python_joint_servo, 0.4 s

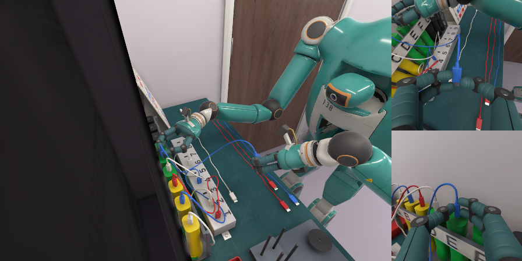R joints 40 -1 21 81 49 -40 37, 708 -169 202, 91 40 -5, 40 -92 0, 4, tips 0 -10 144, 12 10 145, -12 11 146. L joints 46 28 -28 109 60 -76 61, 472 -13 171, 27 -68 -68, -96 -17 -22, 9, tips 0 14 130, 12 -14 130, -12 -12 131. Torso joints 484. Base. Camera 808 253 633, -34 -68 -65, -88 47 -4
right.servo_j([0.706, -0.009, 0.359, 1.405, 0.853, -0.693, 0.644])
right.gripper.move(0.004)
right.move_thumb(0.000, -0.010, 0.144)
right.move_index(0.012, 0.010, 0.145)
right.move_middle(-0.012, 0.011, 0.146)
left.servo_j([0.795, 0.495, -0.483, 1.908, 1.050, -1.320, 1.069])
left.gripper.move(0.009)
left.move_thumb(0.000, 0.014, 0.130)
left.move_index(0.012, -0.014, 0.130)
left.move_middle(-0.012, -0.012, 0.131)
torso.move(0.484)
base.move(0.000, 0.000, 0.000)

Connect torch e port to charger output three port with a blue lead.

right.servo_j([0.692, -0.007, 0.349, 1.391, 0.926, -0.654, 0.574])
right.gripper.move(0.000)
right.move_thumb(0.000, 0.014, 0.130)
right.move_index(0.012, -0.010, 0.135)
right.move_middle(-0.012, -0.010, 0.136)
left.gripper.move(0.000)
left.move_thumb(0.000, 0.006, 0.125)
left.move_index(0.012, -0.007, 0.126)
left.move_middle(-0.012, -0.004, 0.126)
